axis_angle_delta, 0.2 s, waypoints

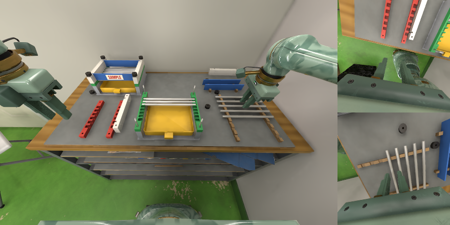R 517 -321 119, 11 0 -99, 99 -1 11, 21. L 374 300 219, 1 0 -100, -1 -100 0, 36. Base. Head 0 50. Camera 183 0 455, 64 0 -77, 0 -100 0

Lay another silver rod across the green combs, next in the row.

right position: -0.1 -4.2 -0.6; rotation: 0.00 0.99 -0.10 4.5
left position: 0.0 0.0 0.0
base: 0.0 0.0 0.0
